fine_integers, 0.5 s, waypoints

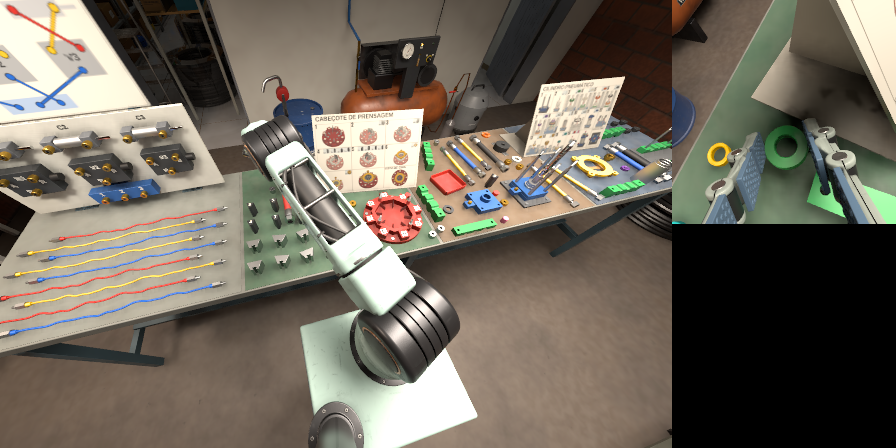R 741 49 52, 36 -56 -74, -85 -53 0, 39. Base. Camera -10 116 702, 56 -15 -82, -26 -97 0
74062,4936,5194,23206,-12775,8878,3912,0,0,0

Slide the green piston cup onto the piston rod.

69495,7048,14896,22483,-13661,8605,2969,-1,18,0
